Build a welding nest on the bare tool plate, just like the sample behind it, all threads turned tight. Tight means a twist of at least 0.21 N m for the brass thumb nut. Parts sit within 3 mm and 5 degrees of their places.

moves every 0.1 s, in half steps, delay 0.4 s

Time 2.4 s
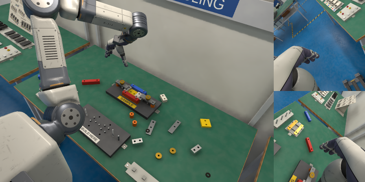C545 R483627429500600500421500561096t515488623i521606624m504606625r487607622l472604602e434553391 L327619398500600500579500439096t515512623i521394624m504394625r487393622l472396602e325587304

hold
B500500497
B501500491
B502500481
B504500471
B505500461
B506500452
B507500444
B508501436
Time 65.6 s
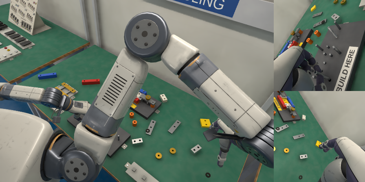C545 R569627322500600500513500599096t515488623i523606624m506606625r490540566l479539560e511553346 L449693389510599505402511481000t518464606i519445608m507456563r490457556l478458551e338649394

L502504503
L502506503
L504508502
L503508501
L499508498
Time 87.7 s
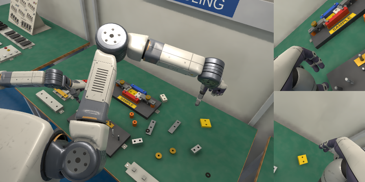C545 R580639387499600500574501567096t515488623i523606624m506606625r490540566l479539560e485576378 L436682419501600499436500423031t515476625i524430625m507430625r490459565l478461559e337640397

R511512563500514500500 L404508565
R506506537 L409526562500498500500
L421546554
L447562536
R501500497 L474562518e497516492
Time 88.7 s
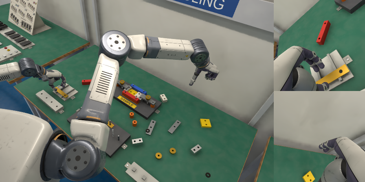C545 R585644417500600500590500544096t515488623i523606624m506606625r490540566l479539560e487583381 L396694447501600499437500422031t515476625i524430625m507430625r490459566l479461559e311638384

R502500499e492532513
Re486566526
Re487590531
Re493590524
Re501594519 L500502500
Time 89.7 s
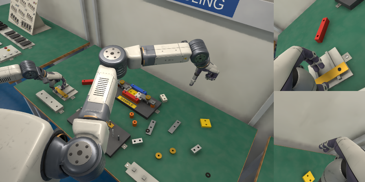C545 R585644417500600500590500544096t515488623i523606624m506606625r490540566l479539560e486608388 L396695447501600500437500422031t515476625i524430625m507430625r490459566l479461559e311638384

R501500502e547588477
Re550582471
Re556576464
Re561568458
Re567562452
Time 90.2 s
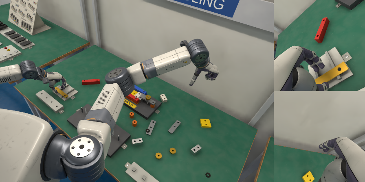C545 R585644417500600500590500544096t515488623i523606624m506606625r490540566l479539560e491627387 L396695447501600500437500422031t515476625i524430625m507430625r490459566l479461559e311638384

Re569552448
Re569542445
Re571532441
Re572522439
Re567512442
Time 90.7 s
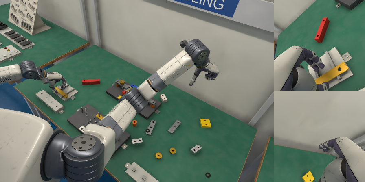C545 R585644417500600500590500544096t515488623i523606624m506606625r490540566l479539560e506645378 L396695447501600500437500422031t515476625i524430625m507430625r490459566l479461559e311638384

Re545506460
hold
L500500500
hold
hold
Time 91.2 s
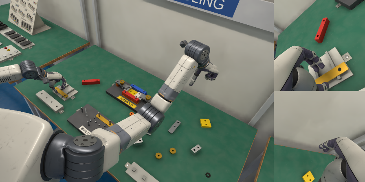C545 R585644417500600499590500544096t515488623i523606624m506606625r490540566l479539560e525652362 L396695447501600500437500422031t515476625i524430625m507430625r490459566l479461559e311638384

R500500500
R499498503
R495494511501500497500e502498499
R487488521504500495500e505498497
R481484532505498494500e509494496
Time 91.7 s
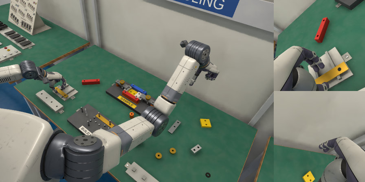C545 R585644417500600500590500544096t515488623i523606624m506606625r490540566l479539560e525652361 L396695447501600500437500422031t515476625i524430625m507430625r490459566l479461559e311638384

R473482542505498494500e509490496
R466480553507496493500e512486497
R457484558509496492500e514486495
R449492564508496494500e517484493
R442500564507496495500e517482493
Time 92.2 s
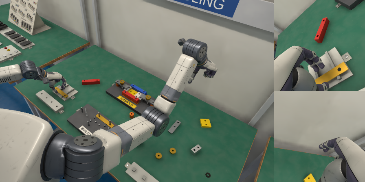C545 R583642421502600502589497545096t515488623i523606624m506606625r490540566l479539560e526652361 L396695447501600500437500422031t515476625i524430625m507430625r490459566l479461559e311638384

R439512563508498497500e519482492
R436526558e518484490
R438542552e519482489
R442556542501500504500e520482486
R448570531499504506500e520484486
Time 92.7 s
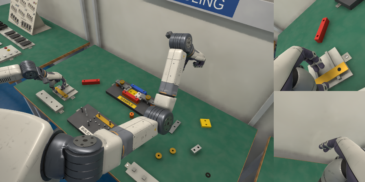C545 R571639437508599508587489547096t515488623i523606624m506606625r490540566l479539560e530647360 L396695447501600500437500422031t515476625i524430625m507430625r490459566l479461559e311638384

R458576519497506507500e520484486
R465582509495508506500e519486485
R473582499493510507500e517486486
R482580491493512507500e515488487
R490574485493512507500e514490488
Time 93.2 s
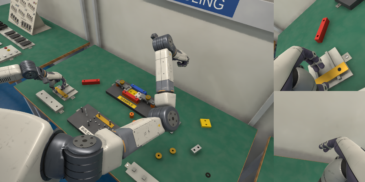C545 R558650447508599509588489546096t515488623i523606624m506606625r490540566l479539560e534643357 L396695447501600500437500422031t515476625i524430625m507430625r490459566l479461559e311638384

R496566483495512506500e512490489
R498554482495510506500e509494492
R500540486495508503500e507494493
R500524490497506502500e504496495
R499512496
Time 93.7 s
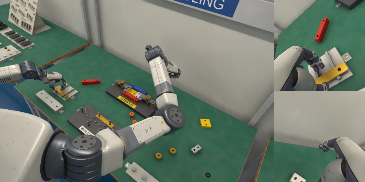C545 R552669447503600503592496538096t515488623i523606624m506606625r490540566l479539560e538640354 L396695447501600500437500422031t515476625i524430625m507430625r490459566l479461559e311638384

hold
hold
hold
hold
hold
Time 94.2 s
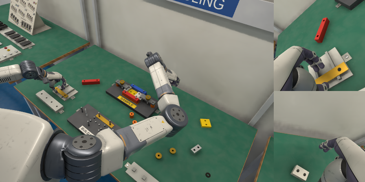C545 R551679443500600500595500532096t515488623i523606624m506606625r490540566l479539560e539639353 L396695447501600500437500422031t515476625i524430625m507430625r490459566l479461559e311638384

hold
R501498502
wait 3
R500518500t500506501i500490501m500493500 L500512500
R499536498t500512501i500485501m500488500 L500522500501498502500
R499558498t500513501i501486500m500488500 L500526500
R500566500t500513500i501489500m500488500 L498518501
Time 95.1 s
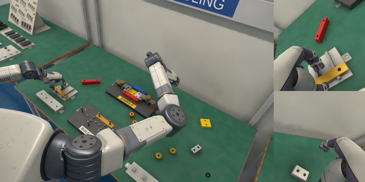C545 R551678443500600500595500532096t515488623i523606624m506606625r490540566l479539560e539639353 L396695447501600500437500422031t515476625i524430625m507430625r490459566l479461559e311638384

R500564500t500512500i500488500m500488500 L498514501
R500556500t500513500i500487500m500488500 L499514498
R500534500t500513500i500488500m500488500 L500510500
Rt500511500i500495500m500489500 L500504500
Rt500503500i500497500m501495500
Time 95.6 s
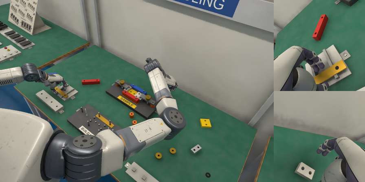C545 R551691443500600500595500532065t515506624i524585625m506588625r490540566l479539560e538644352 L396699447500600500438500421031t515476625i524430625m507430625r490459566l479461559e311640383

Rt500502500m501496500
Ri500498500
Rt500502500i500499500m500498500 L500500500500502500500t500494500i500504500m500505500
Rt500509499i499495500m499496499r500500499l500500499
Rt500501500i500499500m500499500r499500500 L500502500t500494500i500504500m500505500
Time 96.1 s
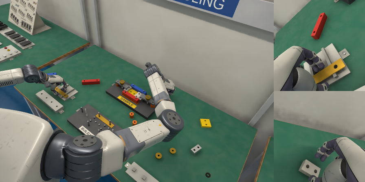C545 R551695443500600500595500532040t515519624i524574625m507574625r490540566l479539560e537646352 L396701447500600500438500421031t515476625i524430625m507430625r490459566l479461559e312641383

Ri500501500m500501500r500500501 Lt500495500i500504500m500505500
Rr500500501 Lt500495500i500504500m500505500
Rt500499500m500501500 Lt499500500i500504500m499500500
Lt500495498i499501500m499502499
Lt501490497i499502499m500503498r500500498l500500498
L504492495t501486496i499503499m500506498r500500497
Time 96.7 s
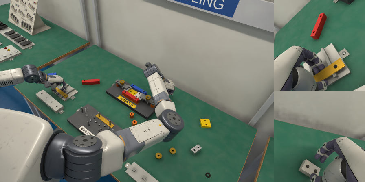C545 R551695443500600500595500532034t515522624i524571625m506572625r490540566l478539559e537646352 L396701447500600500437500422020t515470625i524435625m507435625r490459566l479461559e312641383

L513476487i499504499l501500497
L530462470i499505499r500500497
L550458449t501489497i499506498r500500497l501500498
L565462432l500500498
L572466424r500500497l500500498
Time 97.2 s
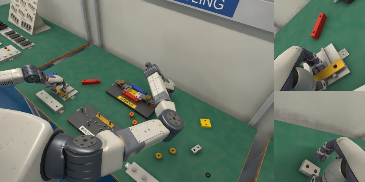C545 R551695444500600500595500532037t515521624i524573625m506573625r490540566l478539559e537646352 L396701447500600500437500422018t515469624i524436625m506436625r490459564l479461558e312641383

L576470419e536502524
L576474419r500499497l500499498e542504527
L576474419e552504530
L577472418
L577472418t500489497r499499498l500499499
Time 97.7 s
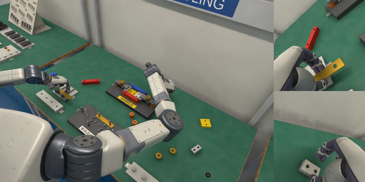C545 R551695443500600500595500532037t515521624i524573625m506573625r490540566l478539559e537646352 L408692434500600501437500422017t515469624i523436625m506436626r490460560l479461554e314641386

L576474419
L577474418
L577474418e592502529
L576474419498500501500e600498526
L577476418e608500520
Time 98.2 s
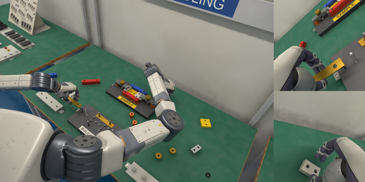C545 R551695443500600500595500532037t515521624i524573625m506573625r490540566l478539559e537646352 L426685414500600501438500422017t515469624i523436625m506436626r490459557l479459552e327642392

L574494420e604510511
L569518427
L552542445
L529554468
L511548488
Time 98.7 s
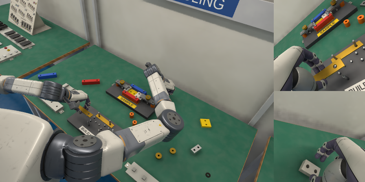C545 R551695443500600500595500532037t515521624i524573625m506573625r490540566l478539559e537646352 L445679394500600500438500422017t515469624i523436625m506436626r490458556l478459552e350643399

L501526497
hold
hold
hold
hold
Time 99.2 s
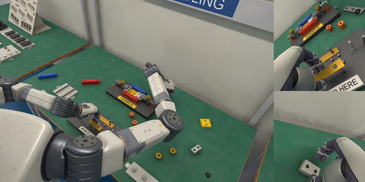C545 R551695443500600500595500532037t515521624i524573625m506573625r490540566l478539559e537646352 L456687382499600500437499422017t515469624i523436625m506436626r490458556l478459552e365650397

hold
L499500503
hold
Li500505499m500507497r500499499l500499499
L500498500
hold
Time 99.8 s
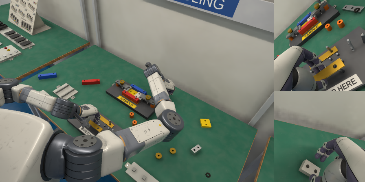C545 R551695444500600500595500532037t515521624i524573625m506573625r490540566l478539559e537646352 L456688382500600500437500422017t515469624i523436625m506436626r490458556l478459552e364651397

hold
R496514501 L502502499502504496500
R494526502501502502500 L503502498503506493500
R494530502 L501506497
R499524503e497502502 L500506500501502497500
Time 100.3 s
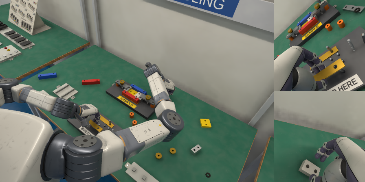C545 R551695443500600500595500532037t515521624i524573625m506573625r490540566l478539559e537646352 L456688382500600500437500422017t515469624i524436625m507436625r490457555l478458551e364650397

R501520502 L500510500
R502516499 L500512500
R499512498 L499514498
L500512500
hold
